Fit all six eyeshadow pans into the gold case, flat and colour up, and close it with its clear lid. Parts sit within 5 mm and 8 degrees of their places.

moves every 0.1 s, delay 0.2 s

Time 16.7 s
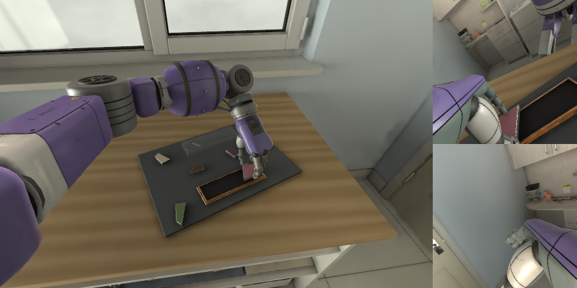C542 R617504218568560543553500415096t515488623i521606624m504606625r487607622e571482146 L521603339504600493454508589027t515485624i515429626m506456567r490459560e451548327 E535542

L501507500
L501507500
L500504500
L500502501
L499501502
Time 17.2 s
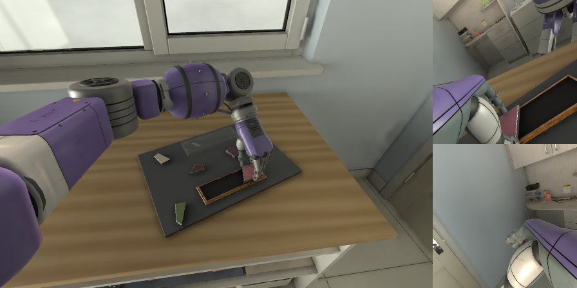C542 R617504218568560543553500415096t515488623i521606624m504606625r487607622e571482146 L522605339504600493454508588027t515485624i515429626m506456567r490459560e451549327 E535542

L500501501502500501500
L501501500504500502500
L502501500504500502500
L503501500503500502500
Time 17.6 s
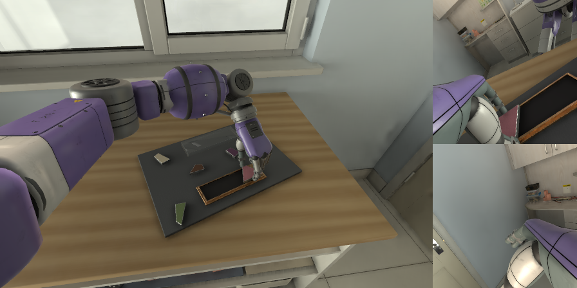C542 R617504218568560543553500415096t515488623i521606624m504606625r487607622e571482146 L521606339503600495454506589027t515485624i515429626m506456567r490459560e452549327 E535542

hold
hold
hold
Lt500497500i501504499
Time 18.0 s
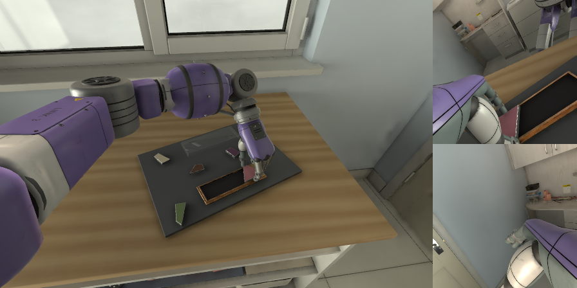C542 R617504218568560543553500415096t515488623i521606624m504606625r487607622e571482146 L522606339501600498454502589027t515485624i515429626m506456567r490459560e452549327 E535542

Lt501500500i500501500
Lt500501500i500499500
L500499500t500501500i500498500
L500495500t500502500i500497500
L501490500t500503500i500497500
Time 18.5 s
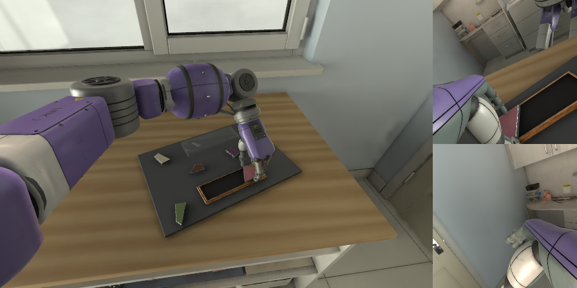C542 R617504218568560543553500415096t515488623i521606624m504606625r487607622e571482146 L522606339501600498454502589029t515487624i515428626m506456567r490459560e452549327 E535542

L501487500t500504500i500492500m500500503r500501502
L499486500500499500500t500501500m500500505r500501504
L496486501502493498500t500498500m500500506r500501505
L492486501505485496500i500499500r500500504
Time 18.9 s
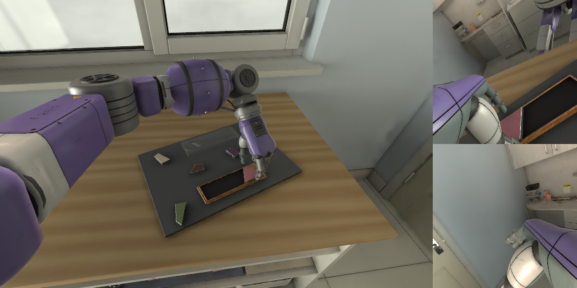C542 R617504218568560543553500415096t515488623i521606624m504606625r487607622e571482146 L522602339501600498454502589035t515490624i515422626m506456568r490459561e452547327 E535542

L486488501507472493500m500500503e444490492
L481490501507460490500e430488484
L478492501507453487500r500500501
L478494501507453486500
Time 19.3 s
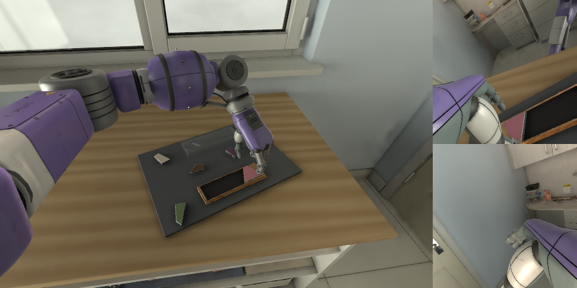C542 R617504218568560543553500415096t515488623i521606624m504606625r487607622e571482146 L519597340507600507431499572034t515487624i515419626m506456574r490460565e432543324 E535542

L481495500505459487500
L483496500503464488500
L485497500501467488500
L486498501499468489500
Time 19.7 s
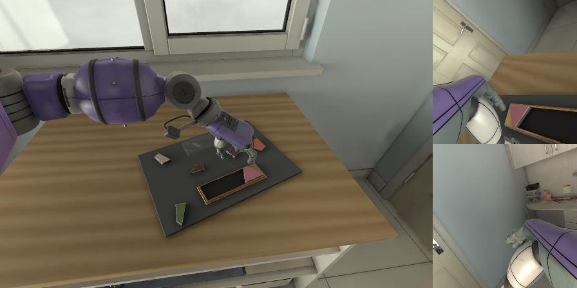C542 R617505219568560543553500415096t515488623i521606624m504606625r487607622e572483147 L511594341515596523402511518034t515487624i515420626m506456574r490460566e409539313 E535542

L485499501498467489500
L485499502497466490500
L484500503494462490500
L483500505492458490500
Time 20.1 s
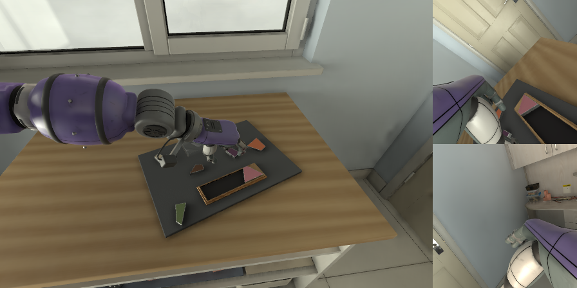C542 R617505219568560543553500415096t515488623i521606624m504606625r487607622e572483147 L504594341517594529407525473034t515487624i515420626m506456574r490460566e401538307 E535542

L482501506490455491500
L481502507487453493500
L481504507485452496500
L481506506484452498500e527516519
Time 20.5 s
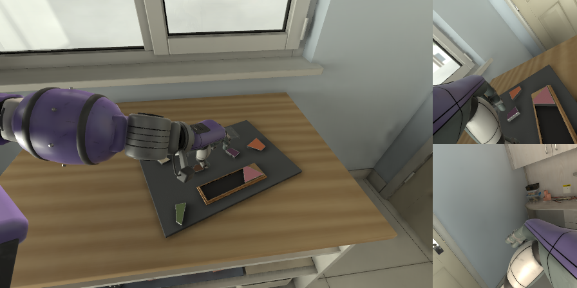C542 R617505219568560543553500415096t515488623i521606624m504606625r487607622e572483147 L497594343513596526442529424034t515487624i515420626m506456574r490460566e403541308 E535542

L482508505485453500500e532514521
L484509505486459502500
L489511504489470503500
L493511502492482503500
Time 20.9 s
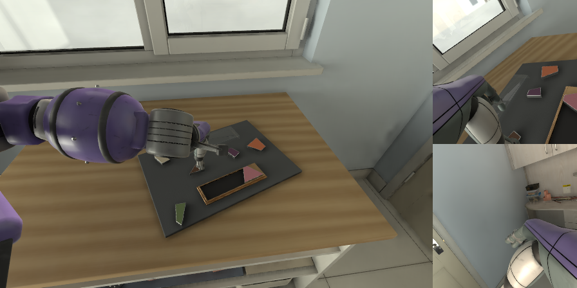C542 R617505218568560543553500415096t515488623i521606624m504606625r487607622e571482146 L489596345504599511502511401034t515487624i515420626m506456574r490460566e413546315 E535542

L497507501496492502500
hold
hold
L500510500t499499500i500502500
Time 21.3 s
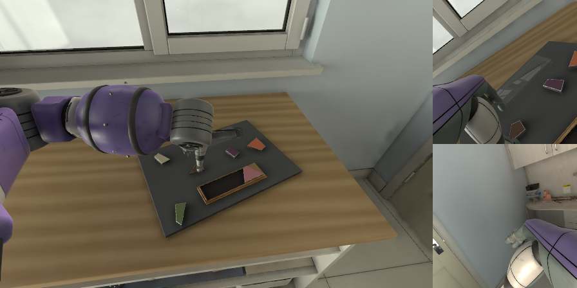C542 R617505218568560543553500415096t515488623i521606624m504606625r487607622e571482146 L486600345499600502525502403034t515487624i515420626m506456574r490460566e417549317 E535542

L500519500t499495500i500505500
L500521500t500495500i500505500
L500515500t500495500i500506500
L500509500t500496500i500506500
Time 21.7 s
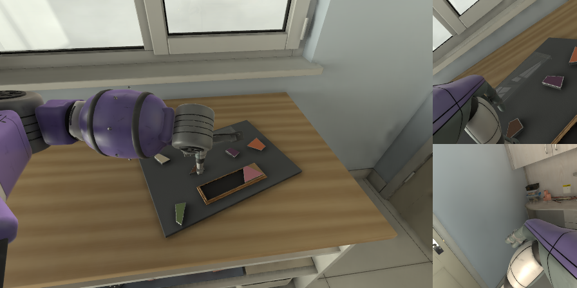C542 R617505218568560543553500415096t515488623i521606624m504606625r487607622e572482146 L486605345499600501525502403030t515485624i515423626m506456574r490460566e417551316 E535542

L500505500t500496500i500507500
Lt500496500i500507500
Lt500495500i500507500
Li500507500
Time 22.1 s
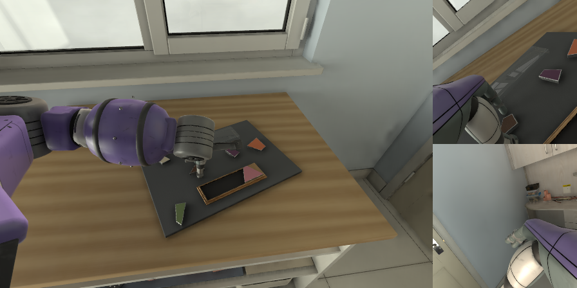C542 R617505218568560543553500415096t515488623i521606624m504606625r487607622e572483147 L486608346499600502525502403023t515481625i515430626m506456574r490460566e418552316 E535542

Lt501494500i501507500
Lt501493500i501507500
Li501507500
Lt501491499i501507499
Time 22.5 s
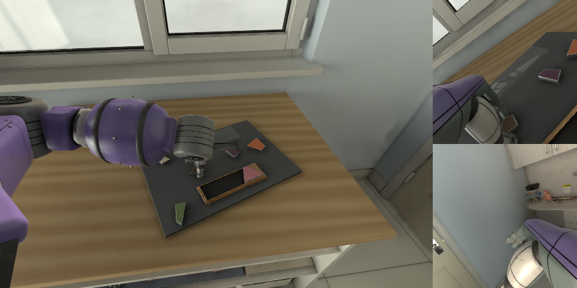C542 R617505218568560543553500415096t515488623i521606624m504606625r487607622e571483147 L486608345500600501525501403018t514480625i515438626m506456574r490460566e418552316 E535542

Lt501490499i501507499
Lt501492499i501504499
L499500501t501489498i501507498m500500497r500500498
L499495501r500500497
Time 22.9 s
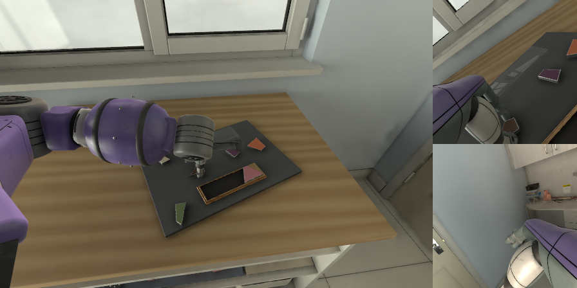C542 R617505218568560543553500415096t515488623i521606624m504606625r487607622e571483147 L486608345500600501525501403014t514479625i516443626m506456574r490460566e418552316 E535542

L500488500501501500500t501488498i501508498m500500497
L502484498503506499500t501490498m500500497r500500497
L504483496506514498500t501492499i501508498m500500497r500500497
L508485494510527498500r500499498
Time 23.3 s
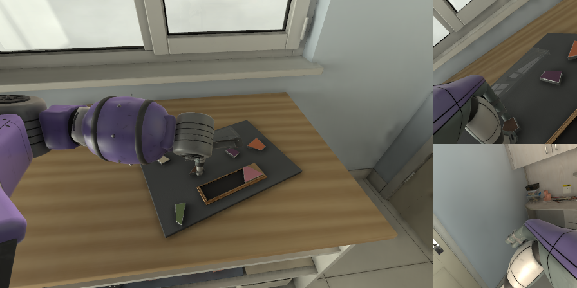C542 R617505218568560543553500415096t515488623i521606624m504606625r487607622e571482146 L486605345500600502524502403012t515476625i516442627m506456571r490460563e416550316 E535542

L512488492512538499500
L514490491514544501500
L514492491515545502500
L515494490515545503500
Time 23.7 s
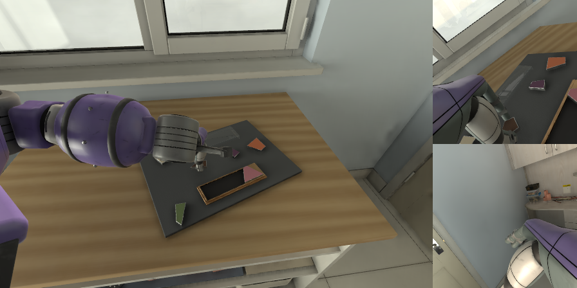C542 R617505218568560543553500415096t515488623i521606624m504606625r487607622e572482146 L490599343505599515483516403013t515477625i516442627m506456568r490459561e407545311 E535542

L514495491514545505500
L514497492511544507500t501491498i501509497m500500499r500500499
L514499493509544509500t501490498i501510497
L514499494506539509500m500500498
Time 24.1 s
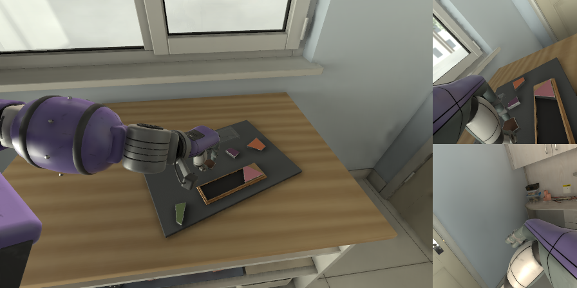C542 R617505218568560543553500415096t515488623i521606624m504606625r487607622e572482146 L497596340513595530428530437012t515477625i516442627m506456568r490459561e399538305 E535542

L512499496504534509500r500499499
L511500497501531509500
L511501497500530509500e515502514
L512502496498530510500
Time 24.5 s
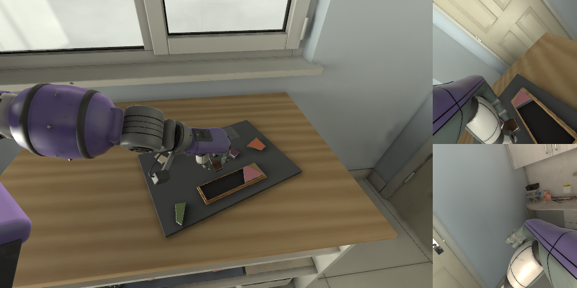C542 R617505218568560543553500415096t515488623i521606624m504606625r487607622e572482146 L502596338516594529404521484012t515477625i516442627m507456567r490458560e400538306 E535542

L512502496497532510500
L514505495495537512500
L516506495493542512500
L517507494491544512500
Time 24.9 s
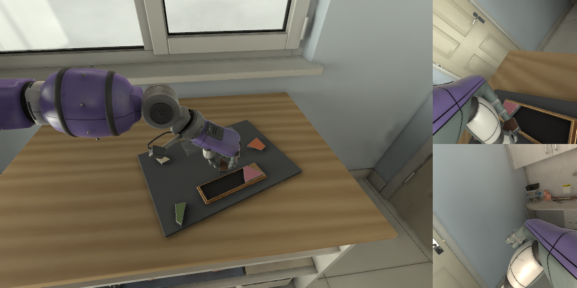C542 R617504218568560543553500415096t515488623i521606624m504606625r487607622e571482146 L506597336513597520404508528012t515477625i516442627m507456566r490458559e411540314 E535542

L516508495491541510500
L512512496492530508500
L507513498494518505500
L503509499497508503500
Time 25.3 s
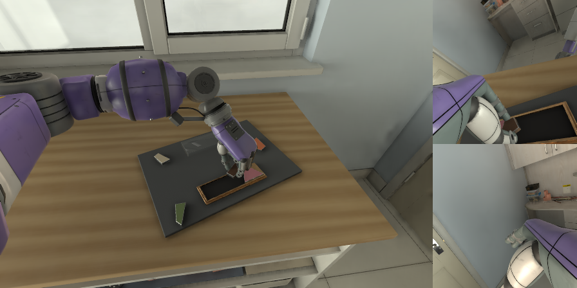C542 R617504218568560543553500415096t515488623i521606624m504606625r487607622e571482146 L513600333505600503434501575012t515477625i516442627m507456566r490458559e432546324 E535542

Lt500491498
Lt500492498i501509497
Lm500500501
Lr500501501
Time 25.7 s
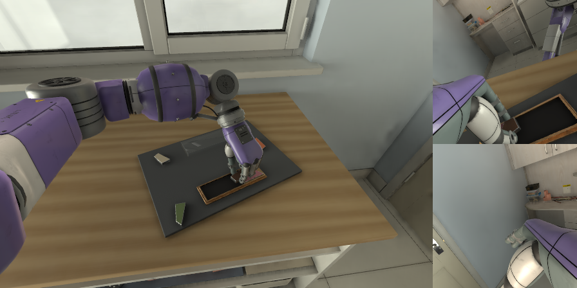C542 R617504218568560543553500415096t515488623i521606624m504606625r487607622e571482146 L514603333501600498443502582012t514477625i516442627m507456566r490458559e437548325 E535542

L501501498500499500500t501491499
L502502497499498500500
L501504498e500499500
L501506499e500499500
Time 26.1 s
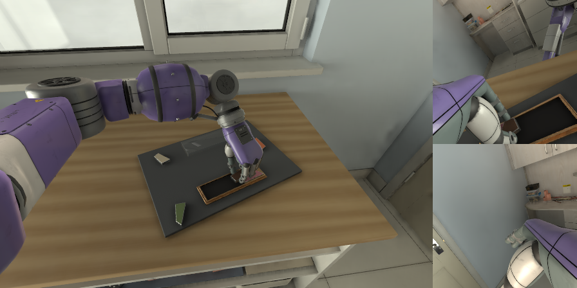C542 R617504218568560543553500415096t515488623i521606624m504606625r487607622e571482146 L514603332501600498442502582013t514478625i516443626m507456567r490459560e437548325 E535542

L500505500
L500504500
L502502500
L503501499
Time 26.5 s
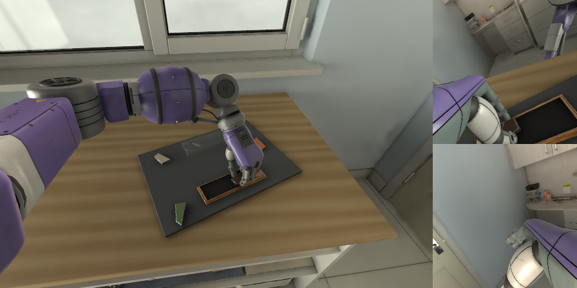C542 R617504218568560543553500415096t515488623i521606624m504606625r487607622e571482146 L514605332501600498441503581013t514478625i516443626m507456567r490459560e437548325 E535542

hold
hold
hold
hold
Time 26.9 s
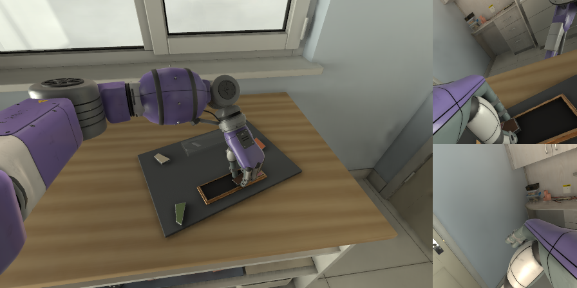C542 R617504218568560543553500415096t515488623i521606624m504606625r487607622e571482146 L515606332501600498441503581013t514478625i516443626m507456567r490459560e438548325 E535542

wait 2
L500501500500500499500t501495499i501504499
Lt500501500i500501500
L500500500i500499500
L500499500t500501500i500498500
L500495500t500501500i500497500
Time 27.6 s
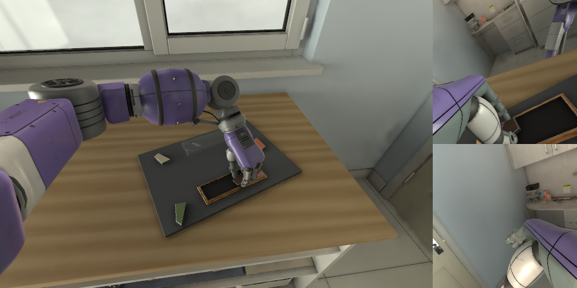C542 R617504218568560543553500415096t515488623i521606624m504606625r487607622e571482146 L515606332502600498441503581015t514479625i516443626m507456567r490459560e437549325 E535542

L500490500t500502500i499497500
L500487500t501506499i499489499m500500502r500500502
L499486500t501509499i499484499r500501504
L496485498503506498500t501505499m500500502r500501504
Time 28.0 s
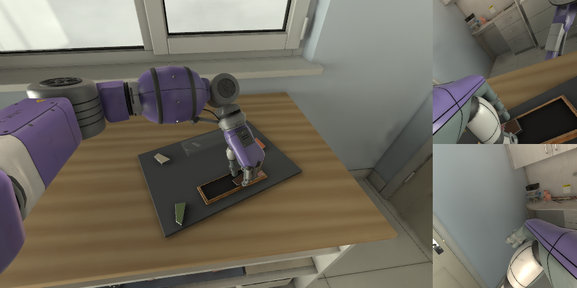C542 R617504218568560543553500415096t515488623i521606624m504606625r487607622e571482146 L515603332502600498441503581018t514481625i515440626m507456568r490459560e437547325 E535542

L491484495508514496500t500501500m500500502r500501503
L482487490513527495500t500496500m500500505r500500502
L475489486516538496500t500495500e487488498
L472491484518544499500e490487499
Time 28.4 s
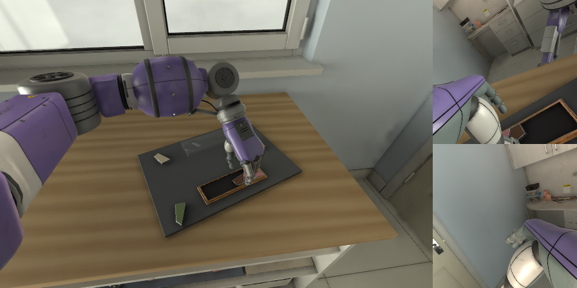C542 R617504218568560543553500415096t515488623i521606624m504606625r487607622e571482146 L513597331506600505452499588031t515487624i515425625m507456570r490460565e433545325 E535542

L472493484518544503500e492489499
L471496484517545506500e498492500
L471497486514544510500t500499500e501493501
L472500486509543514500e508496503
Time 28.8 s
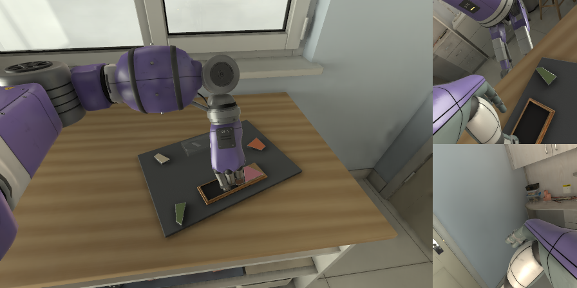C542 R617504218568560543553500415096t515488623i521606624m504606625r487607622e571482146 L502594325515596523510475596027t515482624i515424625m507456574r490460566e429540324 E535542

L474501487504542516500e512497504
L475503488499543518500e515489506
L475505489495544518500e516480506
L475507490491544517500e514475505
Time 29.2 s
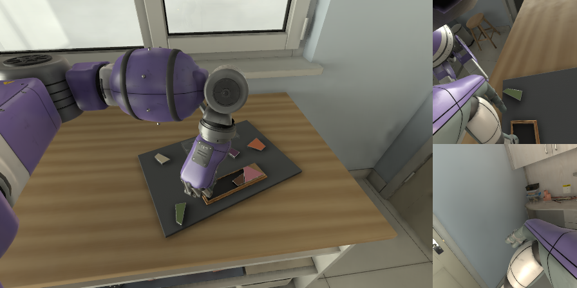C542 R617505218568560543553500415096t515488623i521606624m504606625r487607622e572483147 L490594319513596525568473568026t515482624i515424625m507456574r490460566e433538325 E535542

L476509490488541514500e512475503
L481512493488531510500e508482502
L488513496490520507500e506490502
L495509498494509503500e504495501
